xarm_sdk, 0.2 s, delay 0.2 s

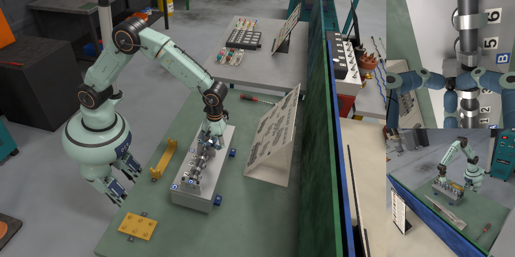R 522 -27 176, 0 0 -100, -82 57 0, 15, tips 0 -15 132, 14 8 132, -13 8 133. Base. Camera 714 -770 945, -26 70 -66, 94 33 -2
arm.set_servo_cartesian([522.0, -27.3, 175.6, -180.0, -0.2, -125.0])
arm.set_gripper_position(91)
arm.move_thumb(0.0, -15.5, 132.3)
arm.move_index(13.9, 7.8, 132.4)
arm.move_middle(-13.3, 7.8, 132.5)
base.move(0.0, 0.0, 0.0)

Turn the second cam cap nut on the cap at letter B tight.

arm.set_servo_cartesian([521.9, -26.9, 176.4, -179.9, 0.1, -115.9])
arm.set_gripper_position(25)
arm.move_thumb(0.0, -13.3, 132.5)
arm.move_index(7.4, 4.5, 132.5)
arm.move_middle(-6.0, 4.0, 132.8)
